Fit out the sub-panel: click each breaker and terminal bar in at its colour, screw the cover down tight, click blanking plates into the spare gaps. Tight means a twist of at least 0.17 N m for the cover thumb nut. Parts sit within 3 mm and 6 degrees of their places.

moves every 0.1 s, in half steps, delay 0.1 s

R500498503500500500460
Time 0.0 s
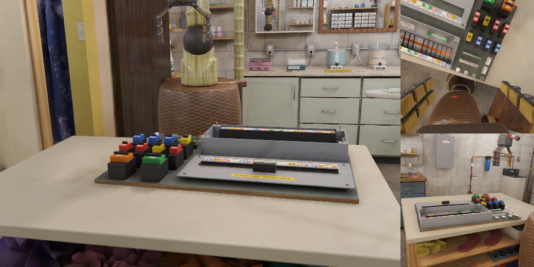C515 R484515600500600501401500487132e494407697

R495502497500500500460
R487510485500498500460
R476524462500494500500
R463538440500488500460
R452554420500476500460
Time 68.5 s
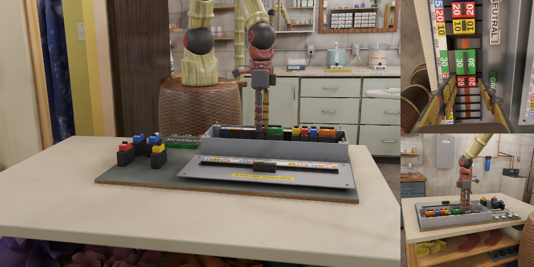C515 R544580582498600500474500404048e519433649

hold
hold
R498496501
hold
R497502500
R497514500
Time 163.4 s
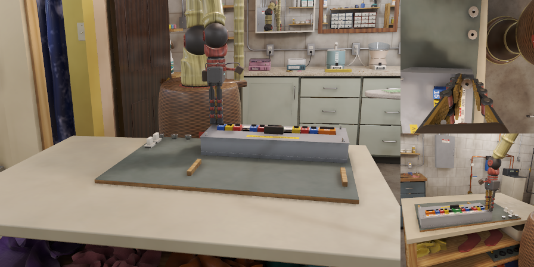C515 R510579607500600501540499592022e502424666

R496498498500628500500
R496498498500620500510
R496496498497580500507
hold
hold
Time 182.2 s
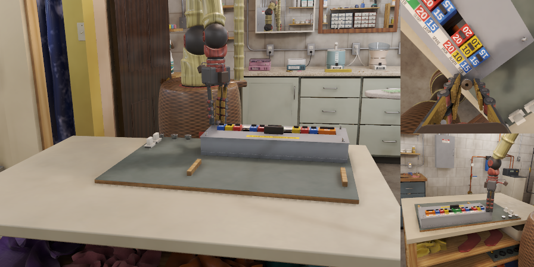C515 R510579606500600501436500423029e502424666

R497498500500380500500
R497498500500382500500
R498498501500382500500
R498496501500382500500
R498496501500388500482
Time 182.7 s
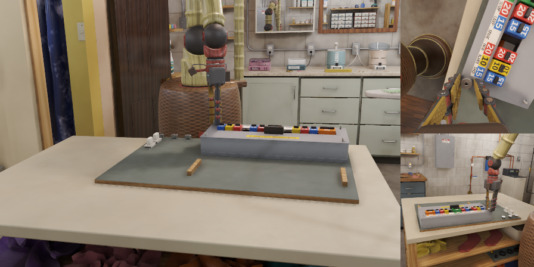C515 R510579606500600501523501403029e502424665

R500496500500420500500
R498498501500458500500
R498498501500492500500
R497498503499514498500
R497498503499558498500
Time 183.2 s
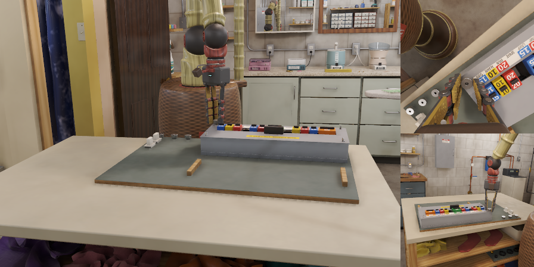C515 R510579606500600501562501421023e502424665

R498496501498598501500
R498496501500622500500
R498496501500626500500
R498496501500626500500
R498496501500626500500
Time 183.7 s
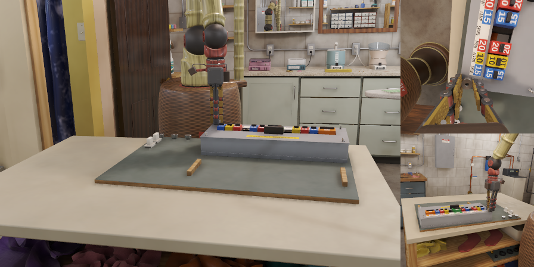C515 R510579607499600501471501404022e502424665

R498496501499628498500
R498496501499628498500
R498496501499626498500
R500496500500626500500
R500496500500626500500
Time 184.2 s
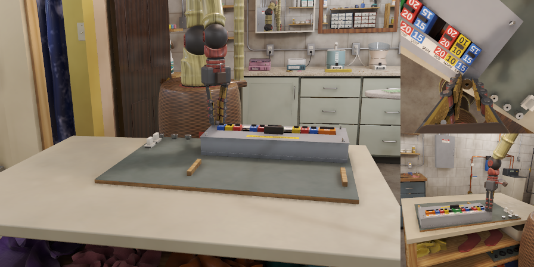C515 R510579607499600501402500482022e502424665

R500496500497628500500
R500496500497628500500
R500496500497624500500
R499496498499604498500
R499496498500584500500
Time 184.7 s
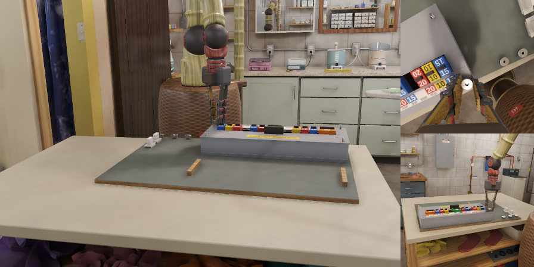C515 R510580607500600501435499576022e502424665

R499496498500570500500
R499496498500568500500
R499496498497568500500
R499496498497568500500
R499496498498568501500
